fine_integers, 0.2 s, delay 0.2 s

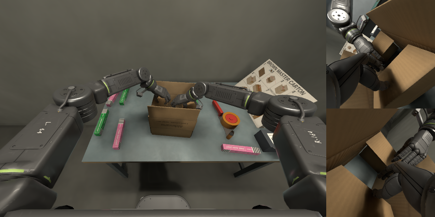R 592 -97 157, 13 -3 -99, 17 98 -1, 34, tips 13 18 104, 17 63 105, 3 67 105, -10 63 102, -23 64 92. L 611 8 194, 13 -2 -99, 17 98 0, 34, tips 13 -17 105, 18 -61 106, 3 -66 106, -11 -67 102, -23 -64 92. Base. Head 0 50. Camera 133 -1 707, 64 0 -77, 0 -100 0
59192,-9663,15670,2614,29933,-270,3422,1276,1826,10429,1747,6290,10549,349,6725,10508,-1047,6311,10204,-2343,6382,9152,61065,791,19369,2619,29947,-177,3443,1313,-1656,10458,1759,-6082,10561,333,-6636,10563,-1058,-6663,10220,-2316,-6353,9195,0,0,0,-10,8710

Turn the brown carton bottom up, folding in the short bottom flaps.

59215,-9810,21902,2612,29932,-276,2341,1258,2195,10424,1754,5448,10547,349,5939,10509,-1058,5580,10204,-2359,5672,9179,61311,2449,21607,2623,29962,-176,2136,1289,-2095,10438,1758,-5184,10566,321,-5706,10561,-1041,-5954,10214,-2323,-5771,9195,11,1,-2,-14,8711
